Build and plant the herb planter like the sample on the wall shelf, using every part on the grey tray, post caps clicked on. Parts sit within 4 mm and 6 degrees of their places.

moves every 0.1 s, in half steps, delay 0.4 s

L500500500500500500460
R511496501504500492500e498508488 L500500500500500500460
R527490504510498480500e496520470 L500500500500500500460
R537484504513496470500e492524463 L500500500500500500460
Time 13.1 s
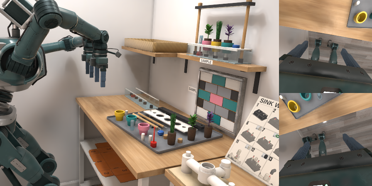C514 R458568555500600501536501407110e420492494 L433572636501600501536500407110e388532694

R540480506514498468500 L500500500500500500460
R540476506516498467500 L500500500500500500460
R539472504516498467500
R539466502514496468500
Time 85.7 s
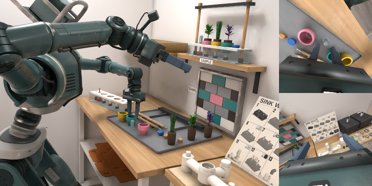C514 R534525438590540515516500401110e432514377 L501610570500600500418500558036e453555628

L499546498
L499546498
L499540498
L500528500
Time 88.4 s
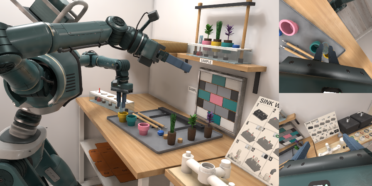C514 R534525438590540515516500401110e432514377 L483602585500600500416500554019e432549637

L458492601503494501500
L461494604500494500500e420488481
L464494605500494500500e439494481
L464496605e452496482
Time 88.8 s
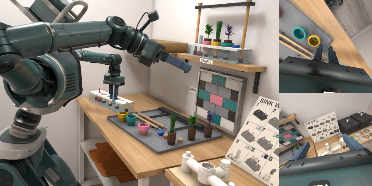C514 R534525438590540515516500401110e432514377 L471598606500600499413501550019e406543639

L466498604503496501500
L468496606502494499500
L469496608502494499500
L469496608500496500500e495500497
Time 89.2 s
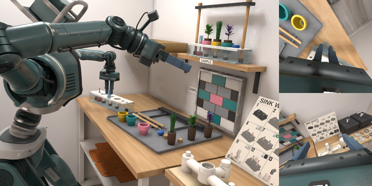C514 R534525438590540515516500401110e432514377 L462596628500600499411500546019e389540634

L469496608500496500500e503502501
L471496607502494499500e508504504
L471494607503494501500e517502507
L470494605503496501500e525506511
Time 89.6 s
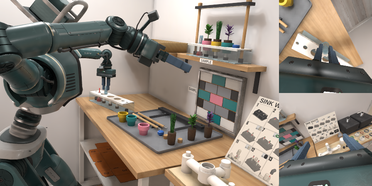C514 R534525438590540515516500401110e432514377 L455596651500600499410500543019e383538632

L470494605502496499500
L472492604502494499500
L474494597
L477498582503496501500
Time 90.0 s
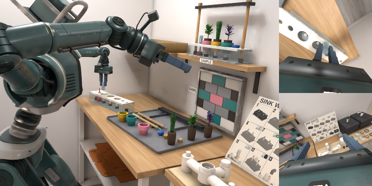C514 R534526438590540515516500401110e432514377 L448595674500600499408500539019e384539633

L482508559
L489514537500498500500
L496510518
hold
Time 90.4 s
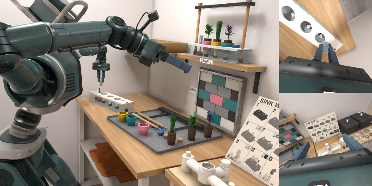C514 R534525438590540515516500401110e432514377 L440593697500600500407500536019e396540637

hold
hold
hold
hold
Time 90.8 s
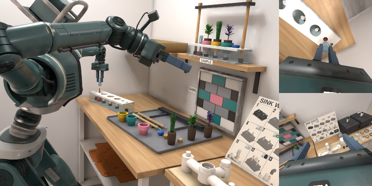C514 R534525438590540515516500401110e432514377 L438595702500600499406501535019e400541638

hold
L499510496
L498518494
L499518496
L499516498
L500524500
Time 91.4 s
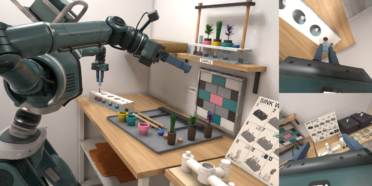C514 R534525438590540515516500401110e432514377 L438595701500600500406500535019e400541638

L500534500
L500538500
L500536500
L500524500
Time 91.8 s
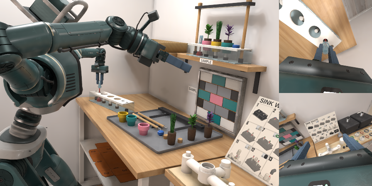C514 R534525438590540515516500401110e432514377 L438599701500600500406500535019e399541637

L500512500
L500506500
L500502500
hold
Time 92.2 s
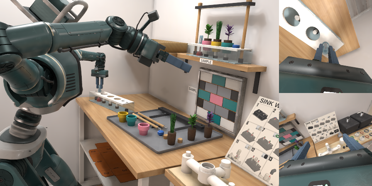C514 R534525438590540515516500401110e432514377 L438607701500600500406500535019e400542638

hold
L500500500500500500510
hold
hold
hold
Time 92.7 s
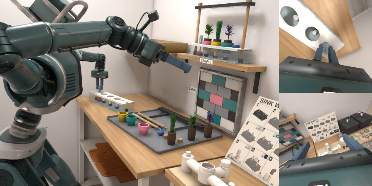C514 R534525438590540515516500401110e432514377 L438608701500600500406500535019e400542638

hold
hold
L500478500
L503456495500500500518
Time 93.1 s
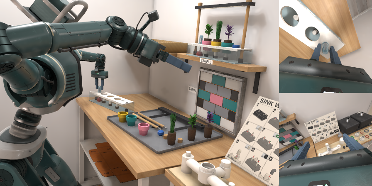C514 R534525438590540515516500401110e432514377 L438608701500600500406500535029e400542638

L509444476e473500494
L520444453500498500500e463494489
L535458427500494500500e461492490
L547478408501494502500e465492489
L556494403500494500500e479498494
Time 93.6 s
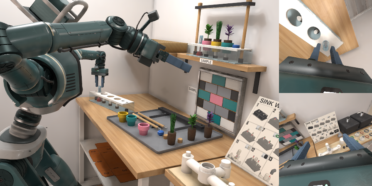C514 R534525438590540515516500401110e432514377 L439602700500600500406500535038e399541637

L560502404498494501500
L565508404498494501500
L566510406
L566510408497496499500
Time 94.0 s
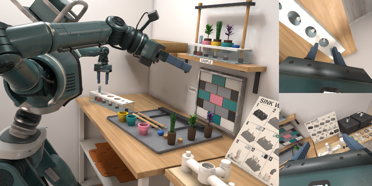C514 R534525438590540515516500401110e432514377 L448594681500600501405500531047e390540635

L567512410497494499500
L569514411
L569514411500496500500
L569514411500494500500
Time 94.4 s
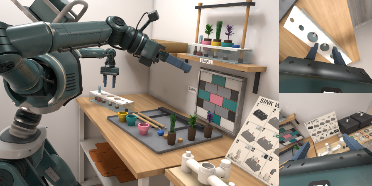C514 R534525438590540515516500401110e432514376 L461596664500600501404499528047e391540635

L567514412
L567514412499496498500
L569514411499496498500
L569516411498496501500
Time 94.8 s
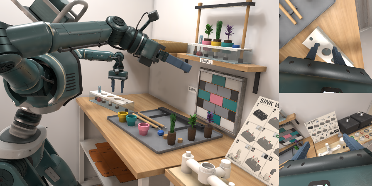C514 R534525438590540515516500401110e432514376 L476598645500600500403500525047e400541638

L567516412498496501500
L567516412500494500500
L567516412e591514482
L567516410500496500500e592516473
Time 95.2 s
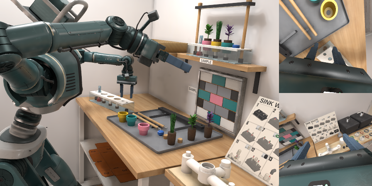C514 R534525438590540515516500401110e432514376 L493602623500600500402500521047e420546639

L567512410499496498500e588516468
L562516409499494498500
L562516409
L561516406498496501500
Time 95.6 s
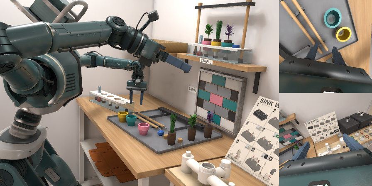C514 R534525438590540515516500401110e432514377 L508605605500600500402500518047e439550635

L559518406498496501500
L559518404500494500500
L555520406
L547524413499496498500
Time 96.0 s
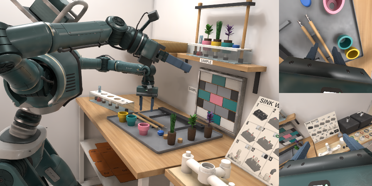C514 R534525438590540515516500401110e432514377 L521609585500600500401500515047e458554625

L534526425499494498500
L523528448
L513526470
L506518487
